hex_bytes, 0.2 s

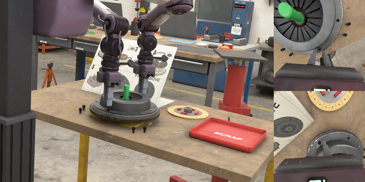R 59 406 1619, 0 100 0, 41 0 -91, 20. L -73 407 1416, 0 100 0, 41 0 -91, 20. Base. Camera 1296, 2 24 97, 100 -9 0

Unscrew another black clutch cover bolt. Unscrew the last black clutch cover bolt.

80080D8A77FE7FB977D098027FC8A47F1811974D33800800800
